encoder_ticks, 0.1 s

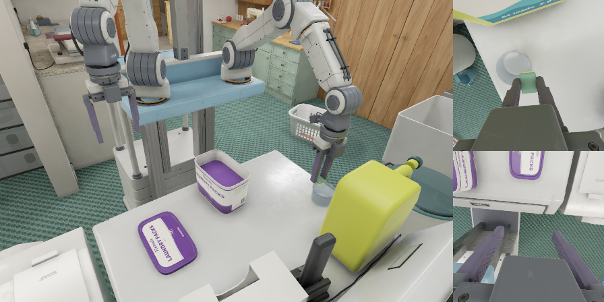R joints 37 -1 131 0 50 -37, 498 -351 245, 0 0 -100, 0 -100 0, 80. L joints -8 50 81 1 49 -4, 792 113 96, 0 -1 -100, -19 -98 1, 25. Torso joints 858. Camera 1108 -461 595, -66 48 -58, 57 82 3
2472,2032,3542,2048,2618,1624,80,1960,2613,2974,2055,2605,2005,25,858

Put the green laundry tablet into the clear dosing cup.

2472,2032,3542,2048,2618,1624,80,1989,2652,2925,2050,2616,1974,20,858
